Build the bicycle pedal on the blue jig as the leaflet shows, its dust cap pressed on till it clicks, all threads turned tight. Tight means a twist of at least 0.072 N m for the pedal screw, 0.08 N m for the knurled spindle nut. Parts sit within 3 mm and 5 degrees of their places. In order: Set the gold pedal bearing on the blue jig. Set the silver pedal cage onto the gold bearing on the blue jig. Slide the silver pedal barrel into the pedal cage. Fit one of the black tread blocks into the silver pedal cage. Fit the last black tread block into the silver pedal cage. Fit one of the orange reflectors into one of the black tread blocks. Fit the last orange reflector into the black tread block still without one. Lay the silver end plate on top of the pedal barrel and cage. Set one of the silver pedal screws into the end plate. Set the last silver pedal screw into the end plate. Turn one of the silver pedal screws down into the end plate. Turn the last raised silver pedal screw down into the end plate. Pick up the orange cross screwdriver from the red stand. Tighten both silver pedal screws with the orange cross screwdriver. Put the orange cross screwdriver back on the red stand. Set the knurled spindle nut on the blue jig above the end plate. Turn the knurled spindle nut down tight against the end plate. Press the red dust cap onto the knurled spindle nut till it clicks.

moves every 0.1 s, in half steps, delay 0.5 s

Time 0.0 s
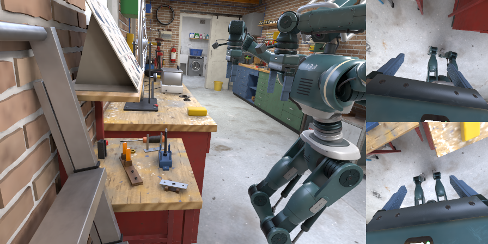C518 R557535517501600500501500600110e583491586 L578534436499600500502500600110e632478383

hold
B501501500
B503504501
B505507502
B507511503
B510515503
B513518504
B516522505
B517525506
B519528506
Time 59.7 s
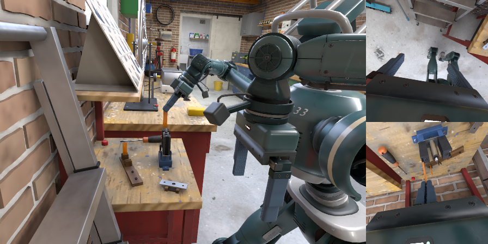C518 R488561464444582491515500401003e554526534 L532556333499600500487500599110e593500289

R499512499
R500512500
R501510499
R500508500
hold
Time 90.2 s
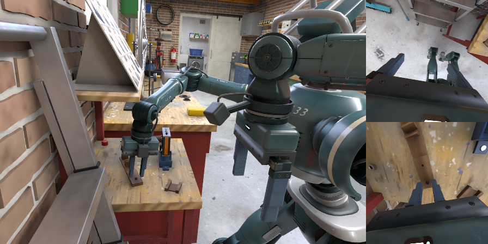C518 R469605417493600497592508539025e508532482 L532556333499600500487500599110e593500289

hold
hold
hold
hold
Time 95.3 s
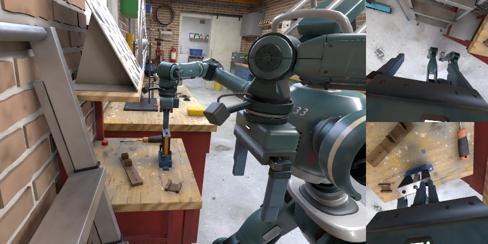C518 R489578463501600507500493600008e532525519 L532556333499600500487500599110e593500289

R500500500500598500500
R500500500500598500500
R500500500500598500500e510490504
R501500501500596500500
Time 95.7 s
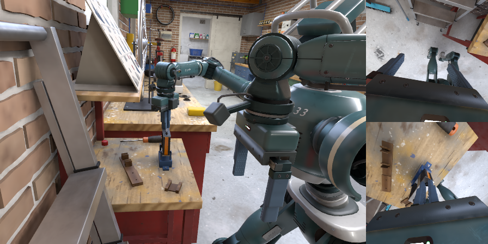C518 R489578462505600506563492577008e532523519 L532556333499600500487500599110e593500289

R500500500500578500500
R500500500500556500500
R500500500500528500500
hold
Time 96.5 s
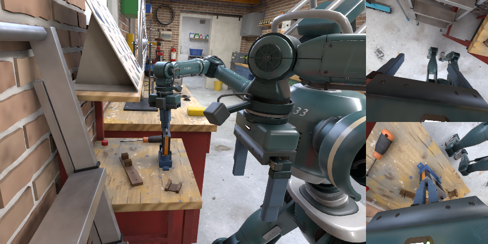C518 R489578462508600497591491459008e535521520 L532556333499600500487500599110e593500289

hold
hold
R500500500503504503500
R500500500504508507500
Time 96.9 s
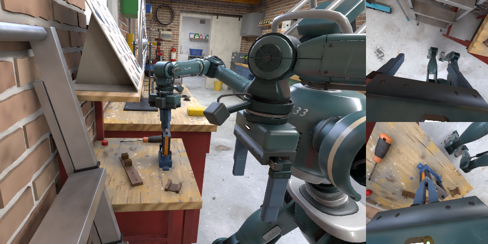C518 R489578462508600496589492455012e535521520 L532556333499600500487500599110e593500289

R500500500504510510500
R499502501503508509500
R499502501503504506500
hold
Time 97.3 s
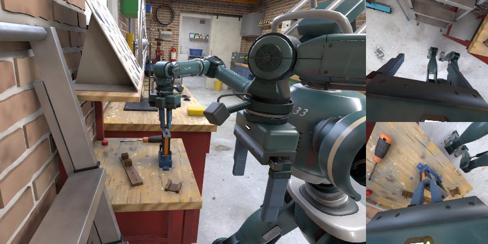C518 R489578462508600496589492455017e535521520 L532556333499600500487500599110e593500289

hold
R500500500500452500496
R500500500501404499500e497504500
R500500500501384499500
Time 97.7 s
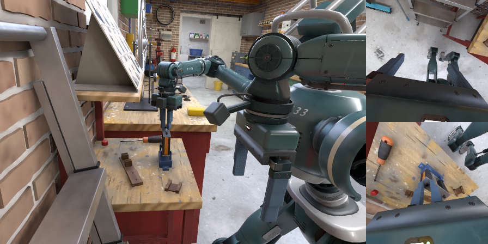C518 R489578463502600499587498450017e536521521 L532556333499600500487500599110e593500289

R500500500500380500500
R500500500500380500500e500508503
R500500500500380500500
R500500497500382500500
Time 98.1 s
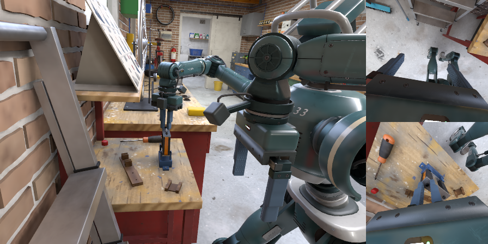C518 R489578462501600500592499461017e536521521 L532556333499600500487500599110e593500289

R500500500500382500500e499506501
R500500500500382500500
R500500500500380500500
R500502500500380500500e499508501
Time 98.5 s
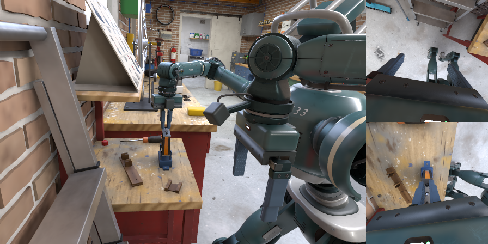C518 R489578463501600500589499546013e535523521 L532556333499600500487500599110e593500289

R500500500500388500500
R500500500500430500500
R500500500500474500500
hold
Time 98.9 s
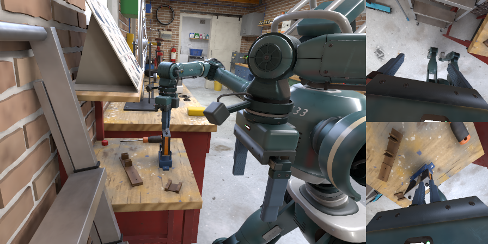C518 R489578462500600500522500598013e535525522 L532556333499600500487500599110e593500289

hold
R500500500500550500487
R500500500500600500500e501490499
R500500500500618500500
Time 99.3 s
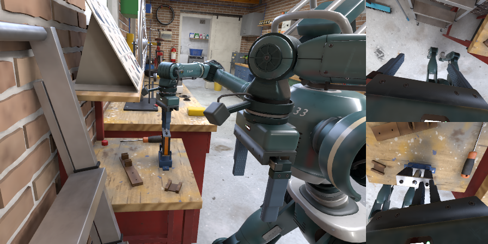C518 R489578462501600500450501586013e534527522 L532556333499600500487500599110e593500289

R500500500500616500500
R500500500500620500500e503488497
R500500500500620500500
R500498500500620500500
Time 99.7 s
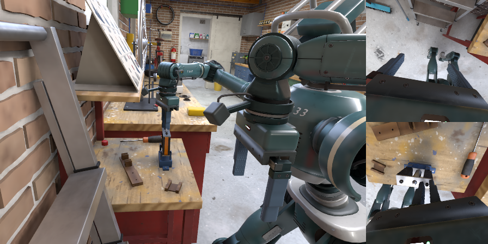C518 R489578462500600500460500592013e534527522 L532556333499600500487500599110e593500289

R500498500499620499500e503488497
R500498500499618499500
R500498500500620500500
R500498500500618500500
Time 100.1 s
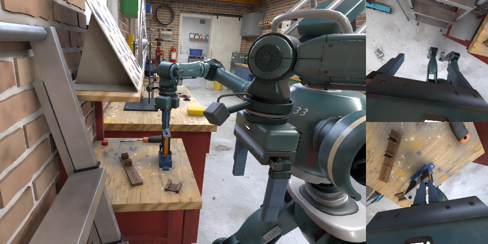C518 R489578462500600500545500589008e535524522 L532556333499600500487500599110e593500289

R500500500500604500510e503488497
R500500500500524500505
R500498500500432500500
R500500500500390500500e499506501
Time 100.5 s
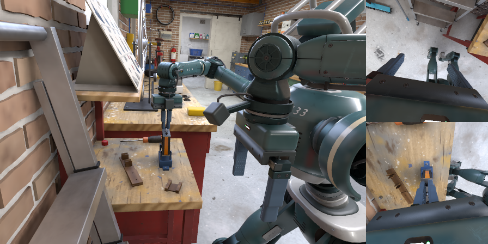C518 R489578462501600500598499522008e535522521 L532556333499600500487500599110e593500289

R500500500500382500500
R500500500500382500500
R500502500500380500500
R500502500500380500500e500506503
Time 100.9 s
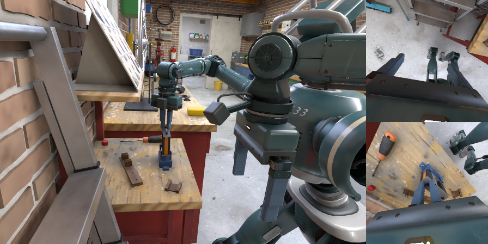C518 R489578462501600500593499464013e535521521 L532556333499600500487500599110e593500289

R500500500500382500500
R500498500500382500500
R500500500500380500500
R500500500500380500500e500506503
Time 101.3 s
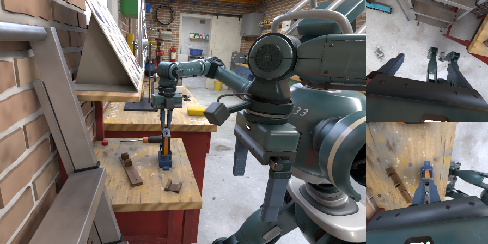C518 R489578462501600500589499546013e535523521 L532556333499600500487500599110e593500289

R503502500500398500487
R500500500500480500500
R500500500500566500500
R500500500500610500500e503486497
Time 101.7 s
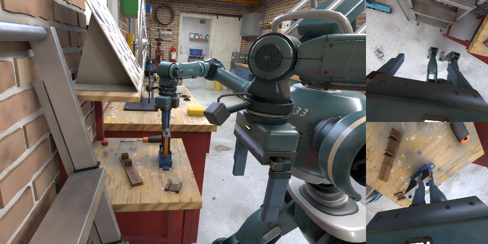C518 R489578462501600500522500598013e534525521 L532556333499600500487500599110e593500289

R500500500500618500500
R500500500500620500500
R500500500500620500500
R500500500500620500500e503488497
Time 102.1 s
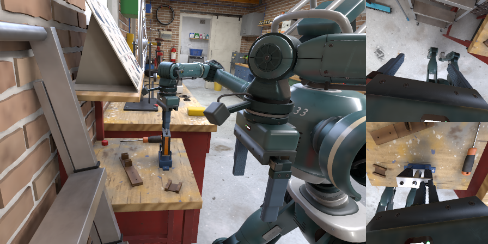C518 R489578462501600500464500593008e534527522 L532556333499600500487500599110e593500289

R500500500500620500500
R500500500500618500500
R500500500499618499500e503488497
R500500500499620499500
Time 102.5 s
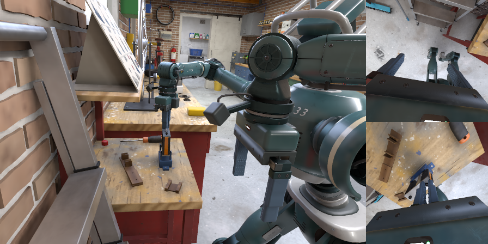C518 R489578462501600500545500589008e535525522 L532556333499600500487500599110e593500289

R500500500500604500510
R500500500500522500505
R500500500500434500500e499504501
R500500500500390500500
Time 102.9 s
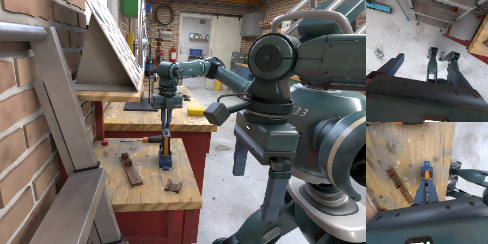C518 R489578463501600500598499522008e535523521 L532556333499600500487500599110e593500289

R500500500500380500500
R500500500500378500500e499508501
R500500500500380500500
R501500499500380500500
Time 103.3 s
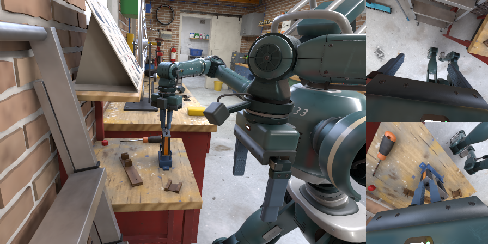C518 R489578462501600500593499464013e535521521 L532556333499600500487500599110e593500289

R500500500500382500500e499506501
R500500500500382500500
R500500500500380500500
R500502500500382500500e499508501
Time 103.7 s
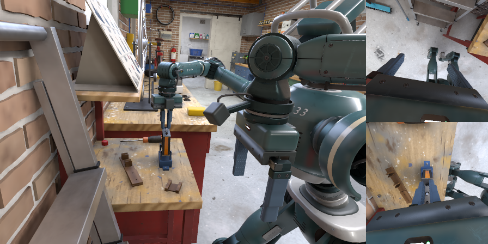C518 R489578463501600500589499546013e535523521 L532556333499600500487500599110e593500289

R500500500500396500487
R500498500500480500500
R500500500500568500500
R500500500500610500500e501490499
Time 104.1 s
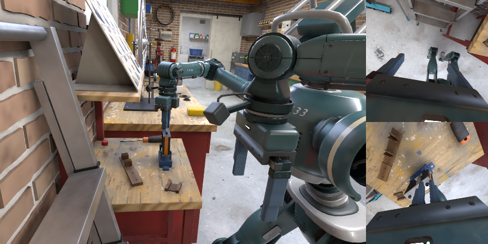C518 R489578462501600500521500598013e534525521 L532556333499600500487500599110e593500289

R500500500500618500500
R500500500500620500500e503486497
R500500500500620500500
R500500500500620500500
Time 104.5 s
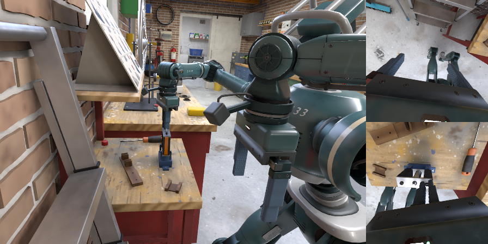C518 R489578462501600500464500593009e534527522 L532556333499600500487500599110e593500289

R500500500500620500500e503488497
R500500500500618500500
R500500500500620500500
R500500500500618500500e503488497
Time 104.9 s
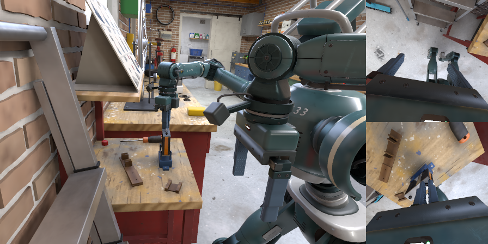C518 R489578462501600500545500589008e535524522 L532556333499600500487500599110e593500289

R500500500500604500510
R500500500500522500505
R500500500500434500500
R500500500500390500500e499506501
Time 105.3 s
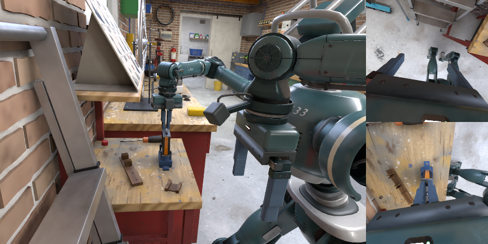C518 R489578463501600500598499521008e535522521 L532556333499600500487500599110e593500289

R500500500500380500500
R500500500500382500500
R500500500500380500500
R500500500500380500500e499506501
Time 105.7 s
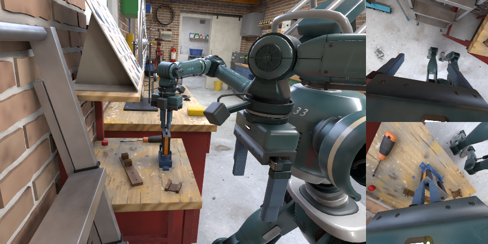C518 R489578462501600500593499464013e535521521 L532556333499600500487500599110e593500289

R500500500500380500500
R501500499500380500500
R500502500500382500500e497508500
R500500500500380500500
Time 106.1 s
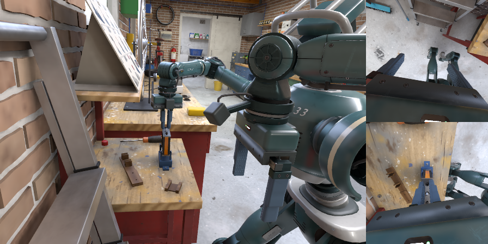C518 R489578462501600500589499546013e535523521 L532556333499600500487500599110e593500289

R500500500500388500500
R500500500500430500500
R500500500500474500500
hold
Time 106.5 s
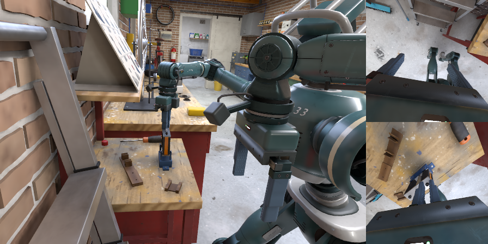C518 R489578462500600500521500598013e535525522 L532556333499600500487500599110e593500289

hold
R500500500500550500487e503492500
R499500501501598499500
R500500500501618499500
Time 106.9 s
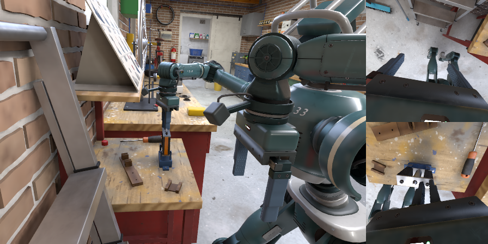C518 R489578462501600500450501587013e534527522 L532556333499600500487500599110e593500289

R500500500500618500500e503488497
R500500500500618500500
R500500500500618500500
R500500500500620500500e501492499
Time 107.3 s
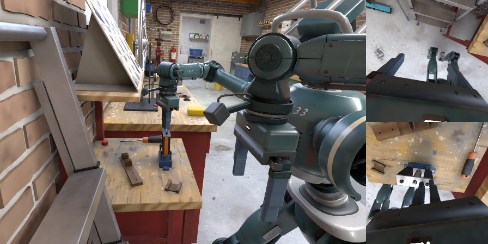C518 R489578462500600500460501592012e534527522 L532556333499600500487500599110e593500289

R500500500500618500500
R500500500500618500500e503486497
R500500500500618500500
R500500500500620500500
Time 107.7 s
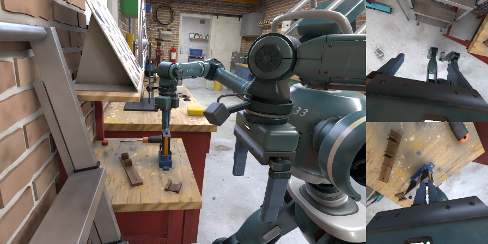C518 R489578463501600500545500589008e535525521 L532556333499600500487500599110e593500289

R500500500500602500510e504490499
R500500500500520500505
R500498500500432500500
R500500500500390500500
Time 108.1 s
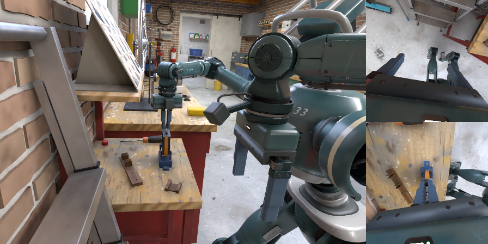C518 R489578463501600500598499522008e535523521 L532556333499600500487500599110e593500289

R500500500500382500500e499506501
R500500500500382500500
R500500500500380500500
R500502500500380500500e499512504
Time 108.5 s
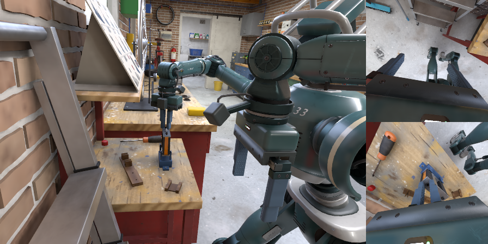C518 R489578462501600500593499464013e536521521 L532556333499600500487500599110e593500289

R500500500500380500500
R500500500500382500500e499506501
R500500500500382500500
R500500500500380500500
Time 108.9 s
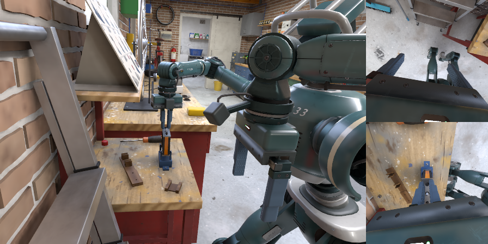C518 R489578462501600500589499545013e535523521 L532556333499600500487500599110e593500289

R500500500500396500487e500508503
R500500500500478500500
R500500500500566500500
R500500500500610500500e503486497
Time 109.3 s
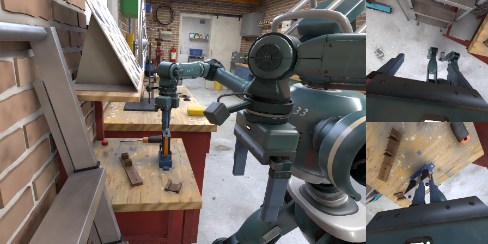C518 R489578463501600500522500598013e534525522 L532556333499600500487500599110e593500289

R500500500500618500500
R500500500500622500500
R500500500499620499500
R500500500499620499500e503488497
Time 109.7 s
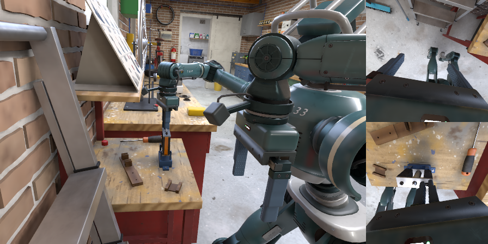C518 R489578463500600500463500593009e534527522 L532556333499600500487500599110e593500289

R500500500500620500500
R500500500500618500500
R500500500500620500500e503488497
R500500500500618500500
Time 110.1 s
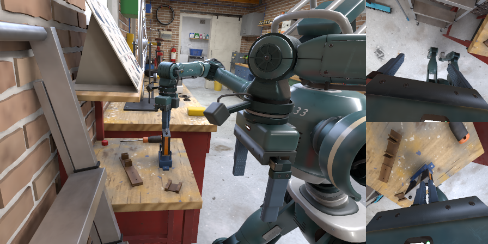C518 R489578463501600500545500589008e535525522 L532556333499600500487500599110e593500289

R500500500500604500510
R500500500500522500505
R500500500500432500500e497504500
R500500500500390500500
